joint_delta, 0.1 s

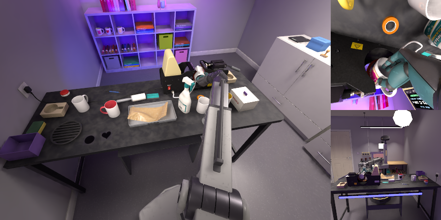R joints 35 90 165 39 -51 163, 768 -395 158, 95 -30 -9, 7 47 -88, 29, tips 16 23 123, 24 66 123, 6 66 123, -8 32 79, -18 32 70. Torso joints 629. Base. Camera 28 144 757, 63 -21 -74, -32 -95 0

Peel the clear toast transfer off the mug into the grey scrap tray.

R501498494501498498483t499529490i500500500m500500500r500500500l500500500 B500500500
